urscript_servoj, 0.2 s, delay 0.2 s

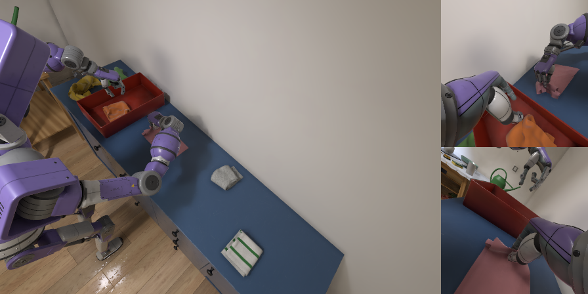R joints 78 20 -48 68 92 -68 -62, 561 12 44, 1 28 -96, 4 96 28, 0, tips 15 36 125, 17 51 125, 7 45 63, -10 44 56. L joints 93 68 -61 119 75 -57 29, 504 186 183, 1 -20 -98, -91 41 -9, 18, tips 15 -24 125, 15 -70 125, 7 -43 74, -10 -40 66. Torso joints 419. Base. Camera 180 -614 1000, 49 26 -83, 67 -73 16
servoj([1.3663, 0.3430, -0.8387, 1.1871, 1.6107, -1.1872, -1.0884]) # right
rq_move(255) # right
set_thumb([0.015, 0.036, 0.125]) # right
set_index([0.017, 0.051, 0.125]) # right
set_middle([0.007, 0.045, 0.063]) # right
set_ring([-0.010, 0.044, 0.056]) # right
servoj([1.6184, 1.1857, -1.0661, 2.0709, 1.3143, -1.0006, 0.5055]) # left
rq_move(208) # left
set_thumb([0.015, -0.024, 0.125]) # left
set_index([0.015, -0.070, 0.125]) # left
set_middle([0.007, -0.043, 0.074]) # left
set_ring([-0.010, -0.040, 0.066]) # left
set_torso([0.419])
set_base([0.000, 0.000, 0.0000])

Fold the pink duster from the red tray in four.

servoj([1.3512, 0.3446, -0.8357, 1.1706, 1.6122, -1.1841, -1.1170]) # right
set_thumb([0.018, 0.066, 0.113]) # right
set_index([0.022, 0.023, 0.111]) # right
set_middle([0.007, 0.044, 0.063]) # right
rq_move(209) # left
set_middle([0.007, -0.044, 0.073]) # left
set_base([0.000, 0.000, -0.0001])
